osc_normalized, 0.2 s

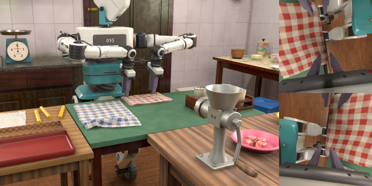R 239 58 785, -25 -1 -97, 97 2 -25, 36. L 236 235 785, -26 0 -97, -97 -1 26, 36. Base. Camera 1796 -519 1240, -89 38 -26, 39 92 1

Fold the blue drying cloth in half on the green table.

[0.000, 0.000, 0.000, 0.000, 0.000, 0.000, 0.43, 0.000, 0.000, 0.000, 0.000, 0.000, 0.000, 0.43, 0.000, 0.000, 0.000]
